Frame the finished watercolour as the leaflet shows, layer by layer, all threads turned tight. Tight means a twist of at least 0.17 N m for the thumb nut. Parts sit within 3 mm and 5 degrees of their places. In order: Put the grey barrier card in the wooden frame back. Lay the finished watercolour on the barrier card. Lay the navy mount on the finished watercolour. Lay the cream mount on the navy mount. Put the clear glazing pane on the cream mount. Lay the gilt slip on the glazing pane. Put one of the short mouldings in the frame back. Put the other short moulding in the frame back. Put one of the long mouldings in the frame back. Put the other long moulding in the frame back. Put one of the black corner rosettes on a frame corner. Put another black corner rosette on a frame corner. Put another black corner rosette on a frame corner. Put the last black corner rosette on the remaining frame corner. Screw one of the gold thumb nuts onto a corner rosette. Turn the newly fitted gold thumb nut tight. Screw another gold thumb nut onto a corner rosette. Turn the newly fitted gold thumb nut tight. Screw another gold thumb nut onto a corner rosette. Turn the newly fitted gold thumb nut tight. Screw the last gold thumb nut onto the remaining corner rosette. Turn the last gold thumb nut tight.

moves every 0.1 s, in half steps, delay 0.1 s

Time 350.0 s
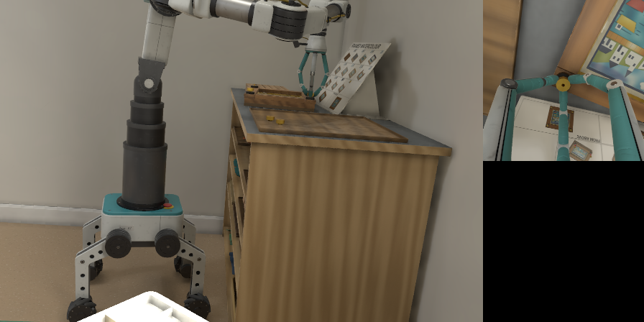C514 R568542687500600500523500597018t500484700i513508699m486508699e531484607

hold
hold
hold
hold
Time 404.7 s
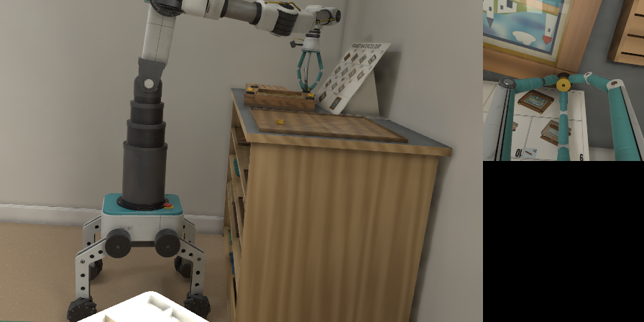C514 R574542756500600500533500594020t500483699i515508699m486508699e532480678

R496496501500400500500t500498500i502501500m499501500
R496496501500366500500t500498500i502501500m499501500
R496498501500352500500t500496500i503502500m498502500
R497498500500348500500t500498500m498502500
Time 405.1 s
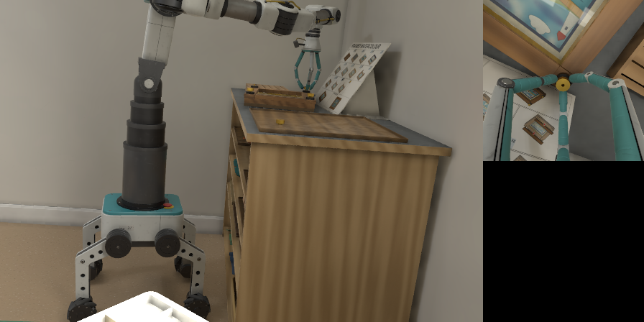C514 R574541756500600500488500599025t500481699i517509699m484509700e532479678

R497498500500348500500i502501500m497502500
R497498500500348500500t500500501i501501500
R496498498500348500500t500499500
R496498498500348500500t500499500
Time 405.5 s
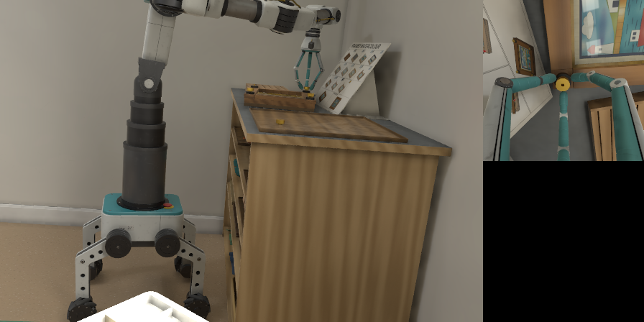C514 R574541756500600500416500554031t500479699i519511699m481511700e533477677

R496498498500348500500
R497498500500348500500
R497498500500348500500
R500498500501348499500
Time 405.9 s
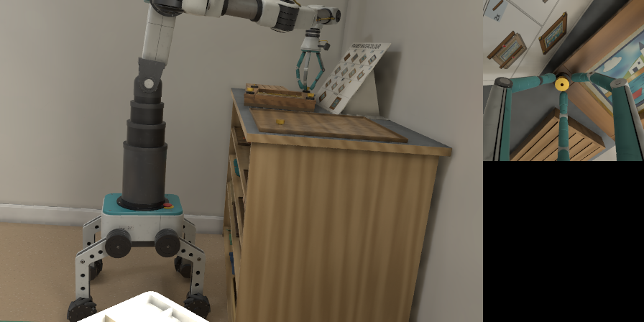C514 R574541756500600500405500469032t500478699i519511699m481511700e533476676

R500496500501348499500
R500498500500346500500
R499498501499346499500
R499498501500348500500
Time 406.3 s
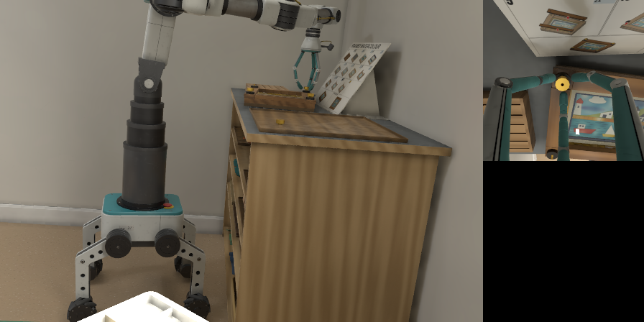C514 R574541756500600500464500407032t500478699i519511699m481511700e533475676

R499498501500348500500e497504503
R499498501500348500500
R497498503500348500500
R497498503500348500500
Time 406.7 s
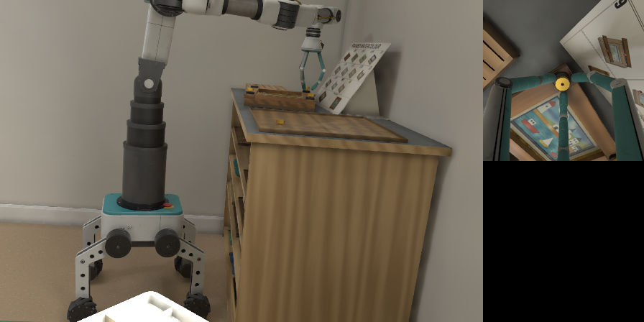C514 R574541756500600500549500413032t500478699i519511699m481511700e533475676

R497496503500348500500
R499498501500348500500
R497498503500348500500
R497498503500348500500
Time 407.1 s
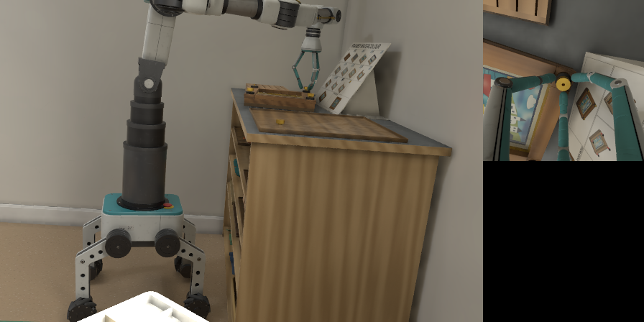C514 R574541756500600500598500483032t500478699i519511699m481511700e533474676

R497498503499354499500
R499498501499396499500
R497498503500444500500
hold
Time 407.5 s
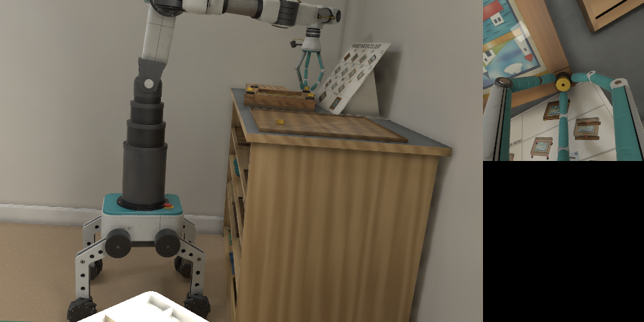C514 R574541756500600500580500560032t500478699i519511699m481511700e533473677

R496498501500496500500
hold
hold
hold
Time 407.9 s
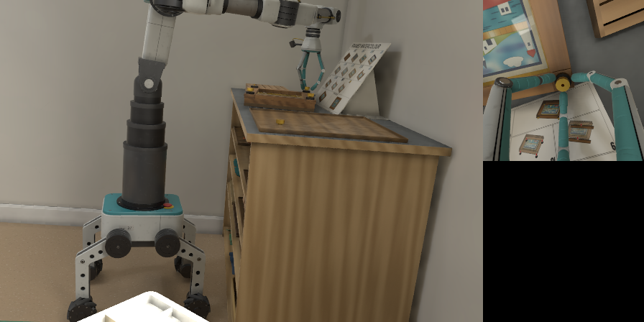C514 R574541756500600500575500567032t500478699i519511699m481511700e533473677

Rt500504500i496497500m505497499
hold
Rt500504500i496497500m505497500
Rt500504500i496498500m504498500
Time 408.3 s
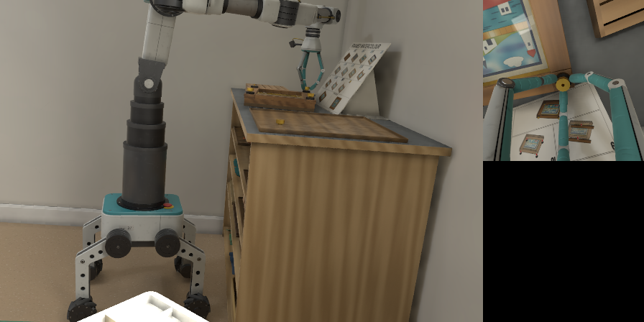C514 R574541756500600500575500567024t500481699i516509699m484509699e533473677

Rt500504500i496498500m499500500
Rt500499500i495498500
Rt500504499i495497498m507496498
Rt500508497i490494496m513493496
R499498499500526500500t500507498i494496497m509495498
R497498500500574500500t500507498i492495497
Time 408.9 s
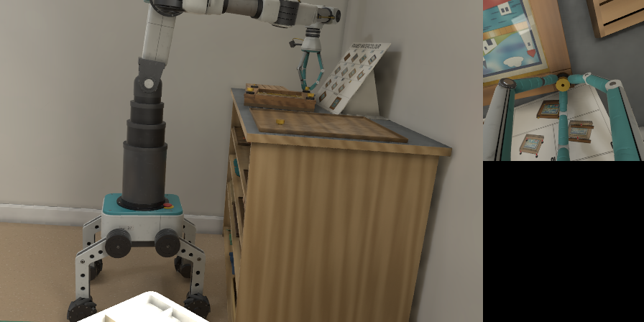C514 R574541756500600500575500567020t500482699i513507700m485508699e533473677

R497498500500618500500t500508498i490495496m509494497
R497498500500644500500i488495495m509492496
R499498499500652500500t500509497i487495495m510491496
R499498499500654500500t500510497i486494495m511490495
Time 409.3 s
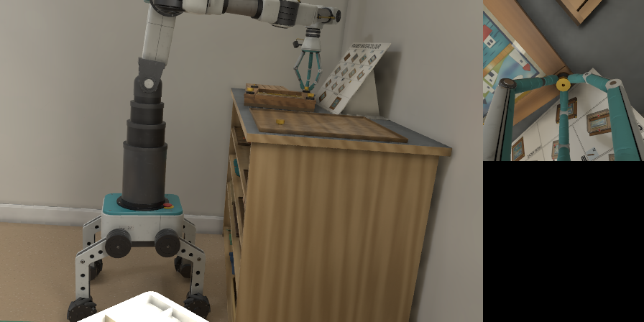C514 R574541756500600500598500519019t500483699i514507699m487509699e533473677

R499496499500654500500t500511496i484493494m513490494e497512500
R496496498501654499500t500512496i483492494
R496496498499652499500
R496496498499652499500
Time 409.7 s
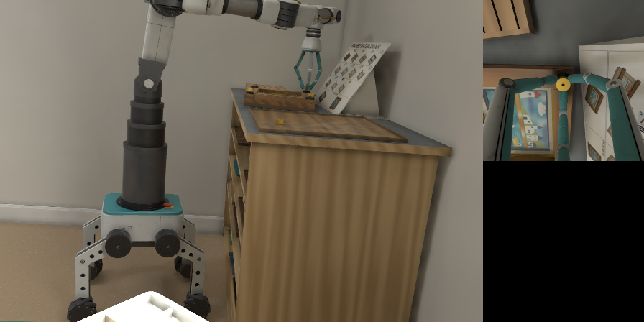C514 R574541756500600500576500435019t500483699i514507699m487508699e533475676

R496496498500654500500i484492494m513491495
R496496498500654500500
R496496498500654500500
R496496501500654500500
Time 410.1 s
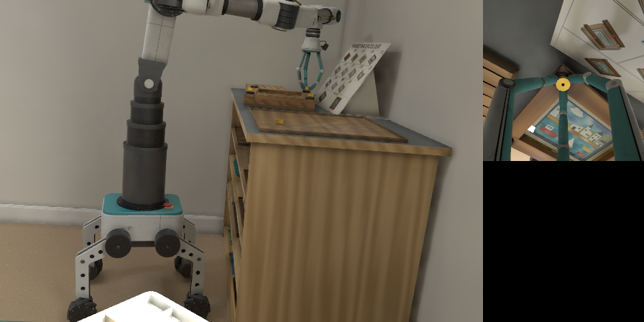C514 R574541756500600500498500400019t500483699i514506699m487507699e533475676

R496496501499654499500
R496496501499654499500
R496496501500652500500
R496496501500652500500
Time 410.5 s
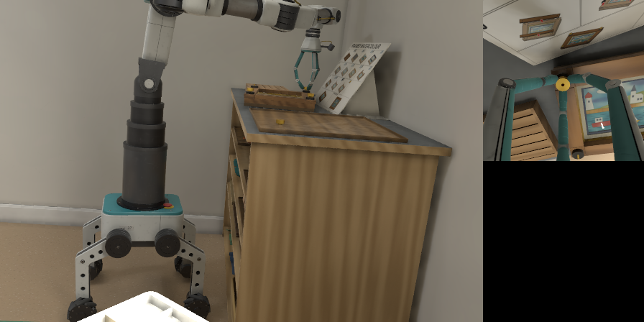C514 R574541756500600500421500439019t500483699i513506699m486507699e533476676

R496496501500654500500e496512507
R496496501500654500500
R496496501500654500500
R496496501500654500500
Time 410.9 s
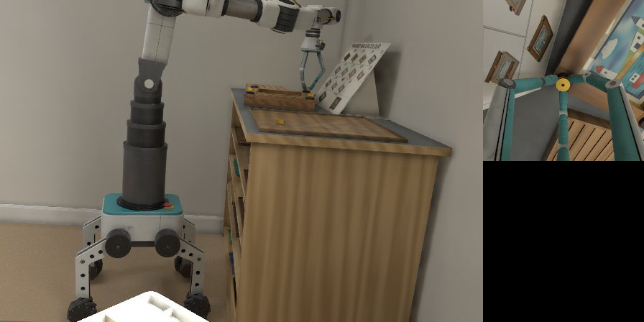C514 R574542756500600500403500523019t500483699i513506699m486507699e533477677

R497496503500654500500
R497496503500654500500
R497496503500652500500
R499496501500652500500
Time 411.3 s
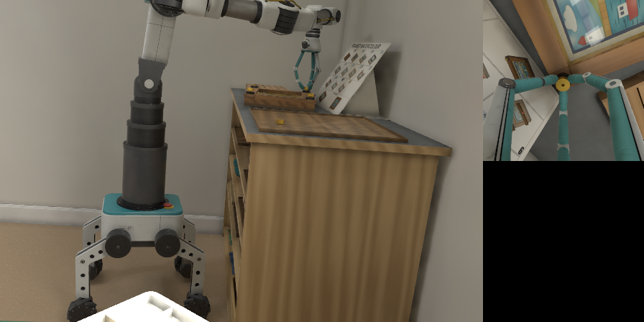C514 R574542756500600500456500590019t500483699i513506699m486508699e533478677

R499496501500626500500
R499496501500580500500
Rt501510497i488493495m511491495
Rt501508497i490494496m509493496
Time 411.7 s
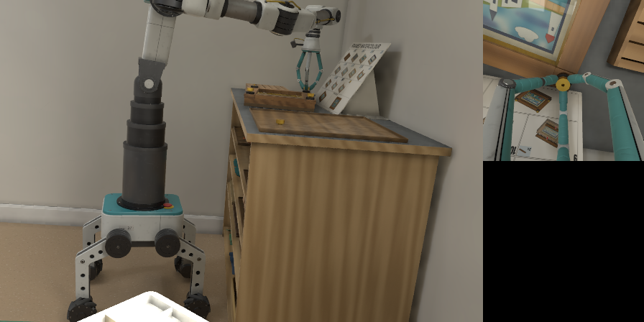C514 R574542756500600500529500596019t500483699i513506699m486508699e532479677

hold
hold
R496496501500498500500t500505499i495497498m505496498
R496496501500486500500t500501500i500501500m500500501
R496496501499444499500t500499500i501501500m499500500
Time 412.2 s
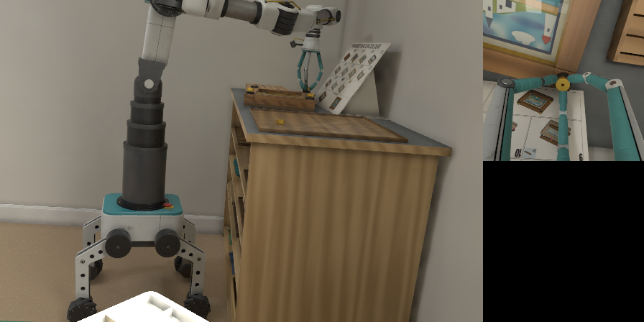C514 R574542756500600500533500594020t500482699i514506699m486507699e532479677

R496496501499400499500t500499500i501501500m499501500
R496498501499364499500t500498500i502501500m499501499
R496498498500352500500t500497500i503501500m498502500
R496498498500348500500
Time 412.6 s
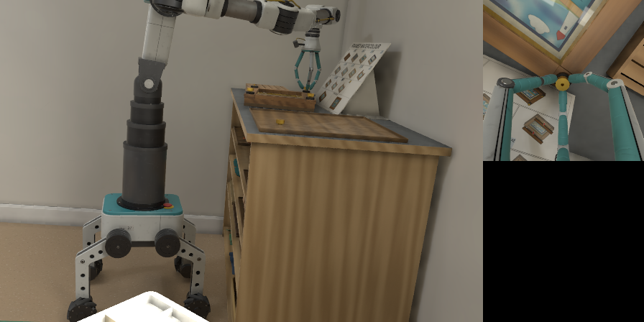C514 R574541757500600500488500599023t500480699i515508699m484508699e533478677

R496498498500348500500i503502500m497502500
R494498500500346500500i502502500e500500506
R497498500499346499500
R497498500499346499500i501501500
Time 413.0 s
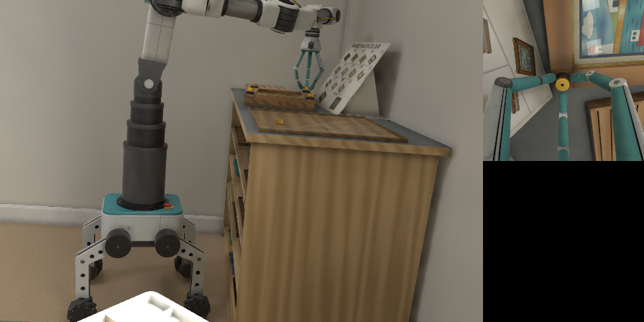C514 R574541756500600500416500554030t500478699i519510699m481510699e533477676

R499500499499346499500
R499498499500346500500
R499498499499348501500
R499498499500348500500
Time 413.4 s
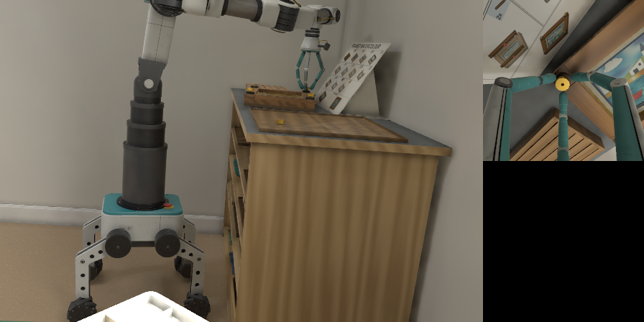C514 R574541756500600500405500468031t500478699i520511700m480511699e533477676

R499498501500348500500
R499498501500346500500
R499496501500346500500
R499496501500346500500
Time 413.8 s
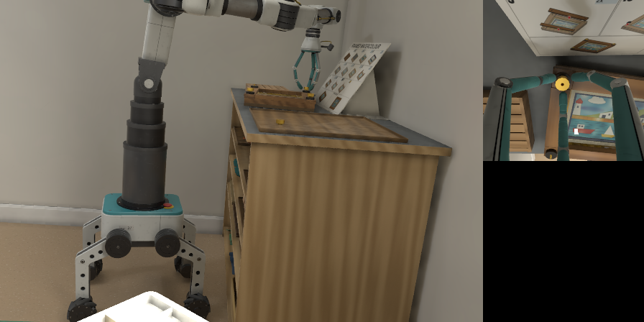C514 R574541756500600500465500406031t500478699i520511700m480511699e533475676

R499498501500346500500
R499498501500346500500
R499498501500346500500
R497498503500348500500
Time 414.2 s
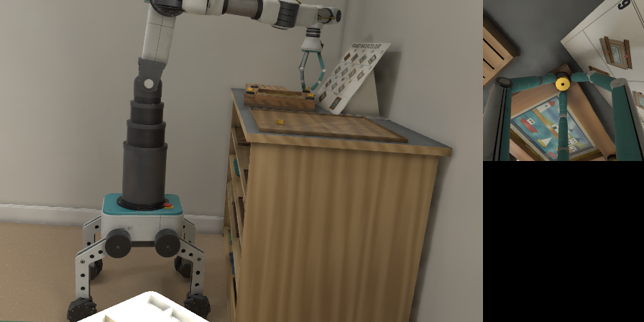C514 R574541756500600500551500414031t500478699i520511700m480511699e533474676

R499498501500348500500
R499498501500348500500
R497498503500346500500e497504506
R496498504500346500500
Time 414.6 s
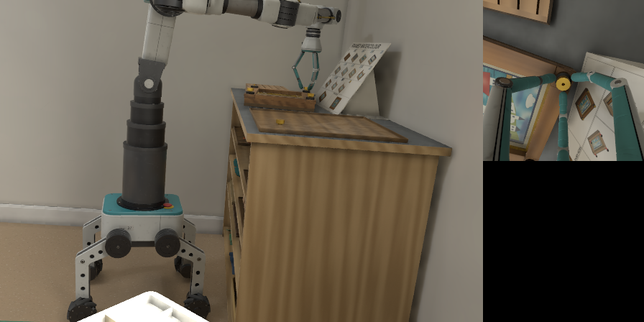C514 R574541756500600500599500485031t500478699i520511700m480511699e533473677

R496498504500354500500
R497498503500396500500
R497496500500444500500
R497498500
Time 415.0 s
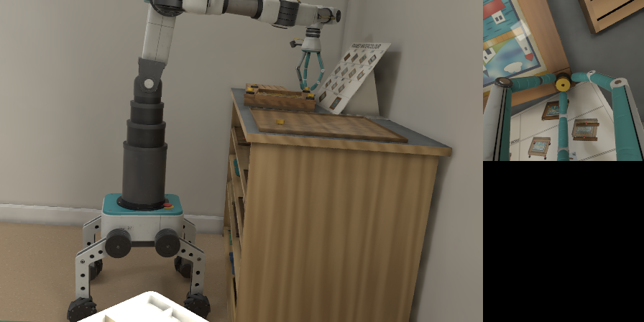C514 R574541756500600500578500563031t500478699i520511700m480511699e533473677

hold
hold
hold
Rt500504500i495498500m504498500
hold
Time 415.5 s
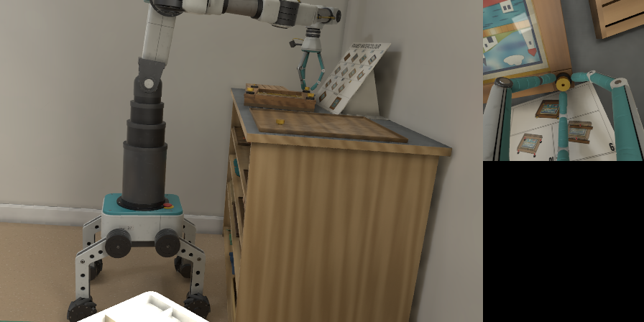C514 R574541756500600500573500569031t500478699i520511700m480511699e533473677

Rm504498500
Rt500504500i496498500m504498500
Ri496497500m504498500
Rt500499500i499500500m500501500
Rt500503499i494497498m506497498
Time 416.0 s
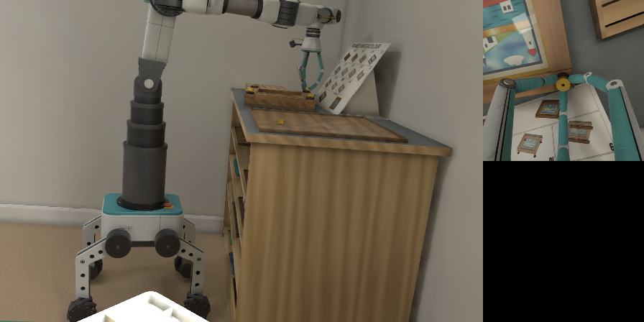C514 R574541756500600500573500569022t500482699i514509700m485509700e533473677

Rt500508497i488493495m512493495
Rt500510497i486492495m514492495
Ri487492495
R497496500500526500500t500509497
R497496500500574500500i487492495
R497496500500618500500t500510497m513492495
R497496500500644500500i486492494m513491495
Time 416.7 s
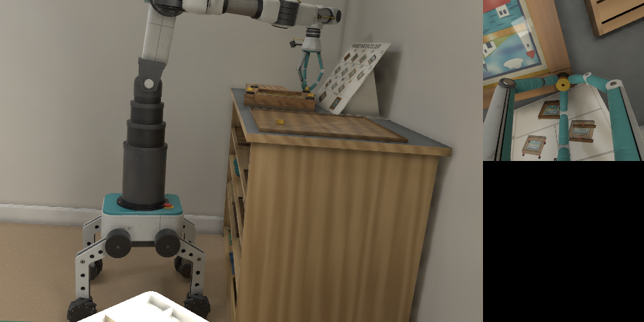C514 R574541756500600500581500558019t500484699i513508699m487509699e533473677

R497496500499652499500t500511497i485492494m513490495
R497496500499654499500
R496496498500654500500
R496496498501654499500
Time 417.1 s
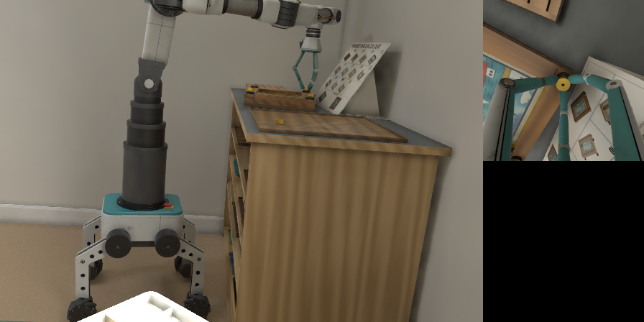C514 R574541756500600500594500467018t500484699i513508699m487508699e533474677

R496496498501654499500e500512500
R496496498500654500500
R496496498500654500500
R494496500500654500500
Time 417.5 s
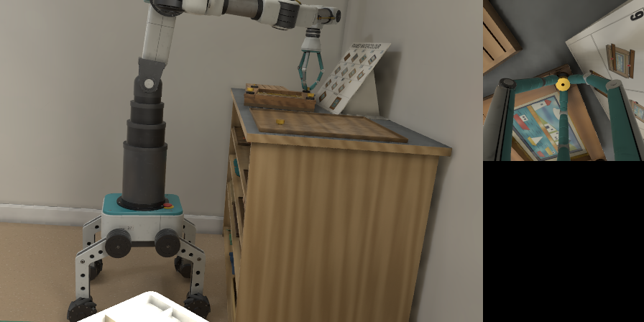C514 R574541756500600500544500410018t500484699i513507699m487508699e533475676

R494496500500656500500
R494496500500656500500
R496496501500654500500
R496496501500654500500
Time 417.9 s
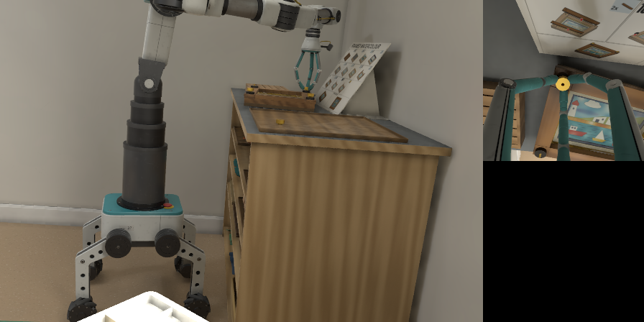C514 R574541756500600500457500410018t500483699i513507699m487508699e533476676

R496496501500654500500
R496496501500654500500
R496496501500654500500
R497496503500654500500
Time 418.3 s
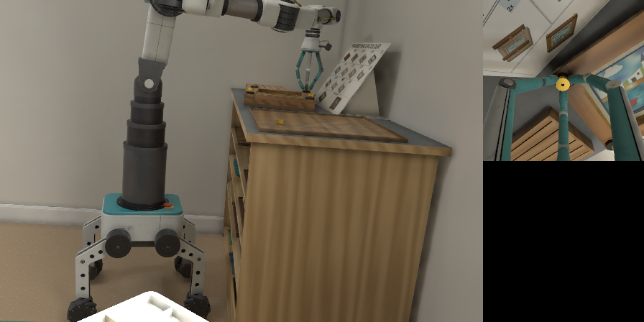C514 R574542756500600500403500477018t500483699i513507699m487508699e533476676

R497496503500654500500e495512513
R497496503500654500500
R497496503500656500500t500511496m513490494
R499496501500656500500
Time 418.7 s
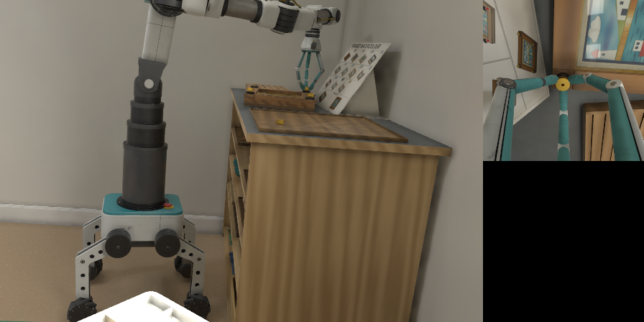C514 R574542756500600500421500561018t500483699i513507699m487508699e533478677

R499496501500654500500
R499496501500654500500
R497496500500628500500
R497496500500580500500
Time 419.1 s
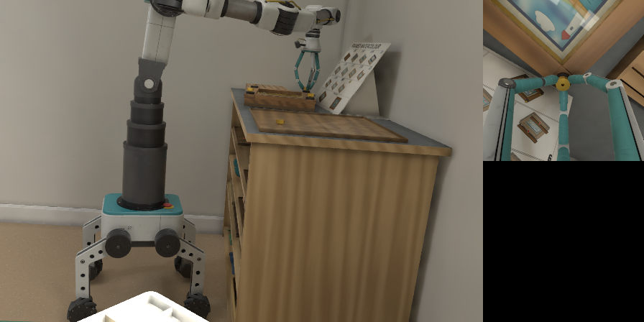C514 R574542756500600500499500600018t500484699i513508699m487508699e532479677

hold
R497496500500510500500
hold
hold
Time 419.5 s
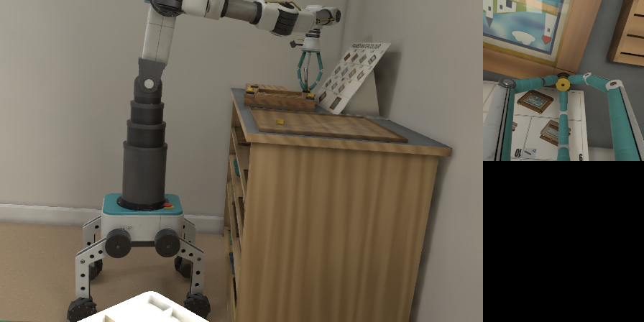C514 R574542756500600500533500594018t500484699i513508699m487508699e532479677

hold
R496496501500496500500t500508497i489494496m510492496
R496496501500486500500t500503499i496498499m503497499
R496496501500444500500t500499500i501500500m499500500
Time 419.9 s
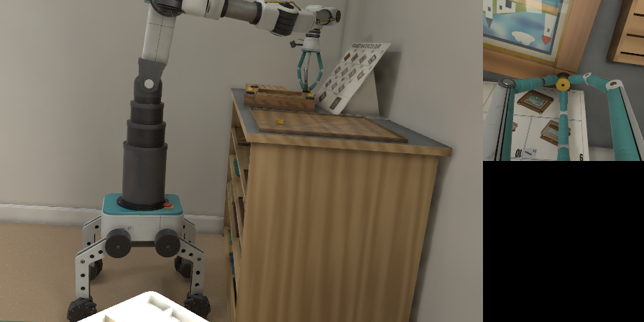C514 R574542756500600500533500594018t500484698i513508699m486508699e532479677

R496496501500400500500t500499500i501501500m499501500
R497498500500366500500t500498500i502500500m499502500
R497498500499352499500t500498500i502501500m499502500
R497498500499348499500t500497500i503501500m498502500
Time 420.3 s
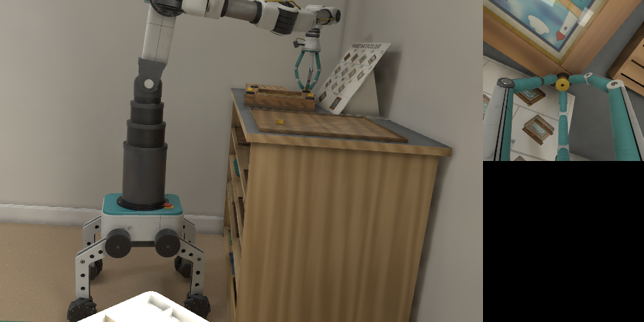C514 R574541756500600500488500599023t500481699i514509699m484509700e533479677

R494498500499348499500t500499500
R496498498500348500500t500499500i503502500m498501500
R496498498500348500500m498501500
R497498500500346500500t500499501i502501500
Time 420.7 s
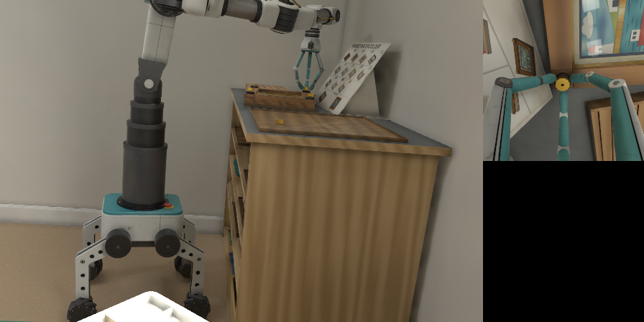C514 R574541756500600500416500554028t500479699i517510699m482511700e533477677

R497498500500346500500
R497498500500348500500
R499498499500348500500
R499498499500348500500e498502504
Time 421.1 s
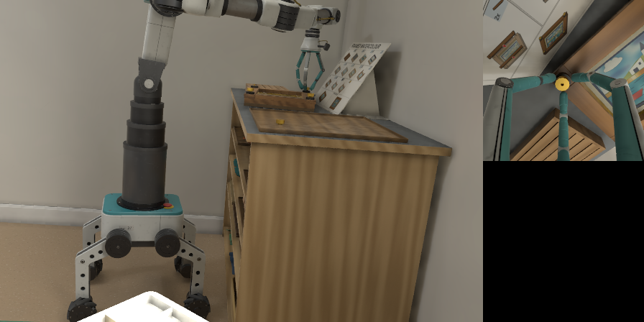C514 R574542756500600500405500469032t500478700i519511700m481511700e533476676

R500498500499348499500
R499498501499348499500
R499498501500348500500
R499496501500348500500
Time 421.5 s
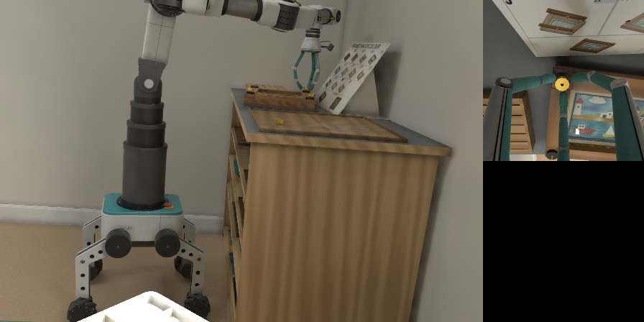C514 R574542756500600500463500407032t500478700i519511700m481511700e533476676

R499498501500348500500
R499498501500348500500
R497498503500346500500
R499498501500346500500
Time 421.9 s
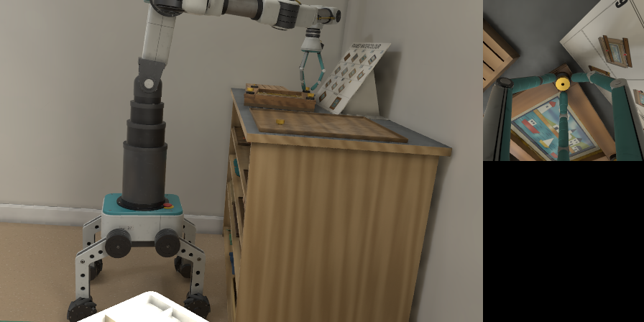C514 R574542756500600500549500413032t500478700i519511700m481511700e533475676

R497498503500348500500
R497498503500348500500
R497496503500348500500
R497496503500348500500
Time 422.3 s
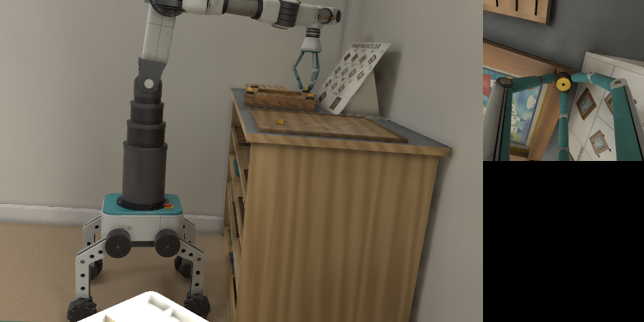C514 R574542756500600500598500482032t500478700i519511700m481511700e533474676

R497496503500356500500
R497498503500396500500
hold
hold
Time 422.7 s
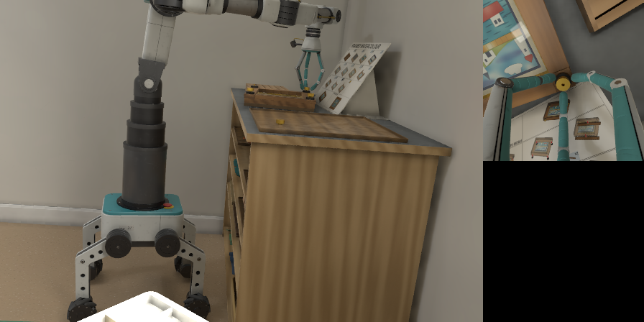C514 R574541756500600500580500560032t500478700i519511700m481511700e533473677

R497498500499496499500
hold
hold
Rt500506500i496497500m505497500
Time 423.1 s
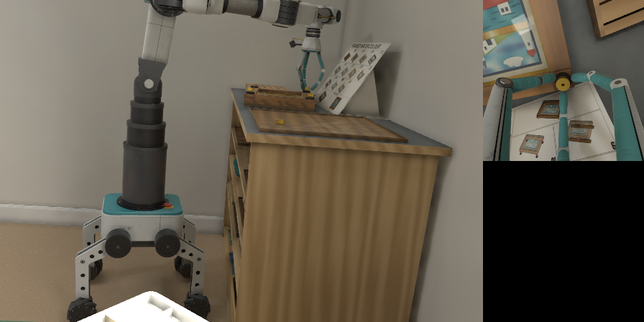C514 R574541756500600500575500566032t500478700i519511700m481511700e533473677

hold
Rt500506500i496497500
Rt500501500i495498500m505497500
Ri495498500m505497500
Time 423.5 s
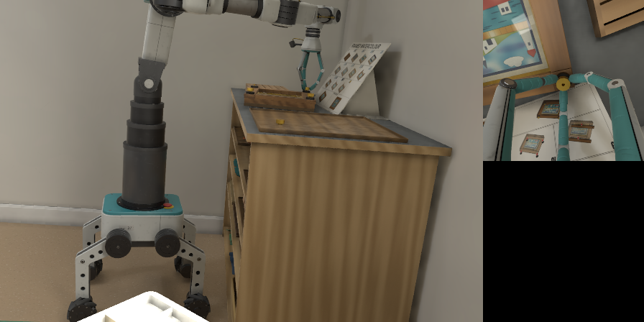C514 R574541756500600500575500566022t500483700i515509700m485509700e533473677

Rt500503499i498499499m502499499
Rt500509497i493496497m507496497
Rt500513495i487492494m513493494
Rt500515495i484491493m516491493
hold
R499498501500526500500t500513496i485492494m515490494
R499498501500574500500
R499498501500618500500
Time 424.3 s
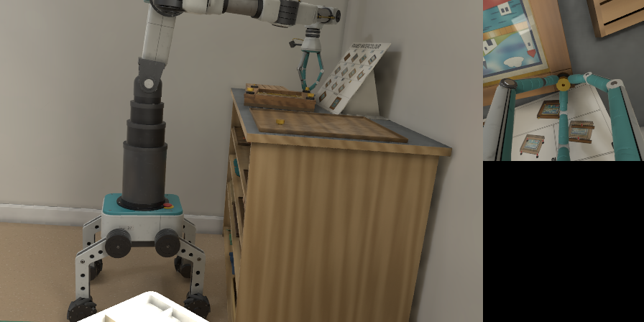C514 R574542756500600500576500565018t500484699i514507699m487508699e533473677

R499498499500644500500e497512503
R499498499501650499500
R499498499501652499500
R499496499500652500500
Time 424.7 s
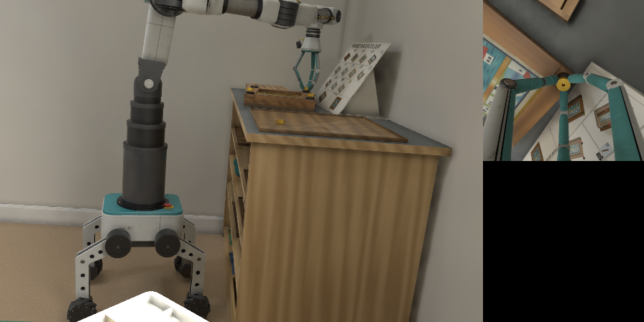C514 R574542756500600500600500497018t500484699i514507699m487508699e533474677

R497496497500654500500i484494494m514489494
R496498498500654500500
R496498498500654500500
R496498498500652500500
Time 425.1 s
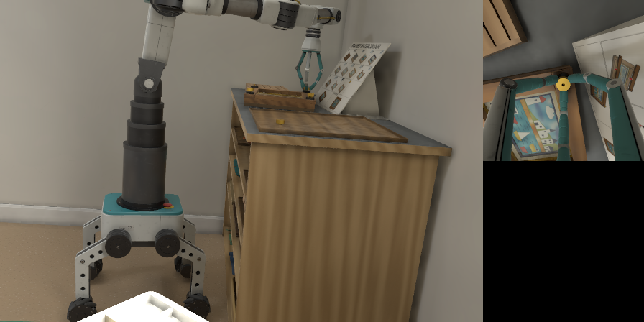C514 R574542756500600500561500420018t500484699i514507699m487508699e533475676

R496496498500652500500
R496496498499652499500
R494496500500654500500i483495495m514489494
R494496500500654500500
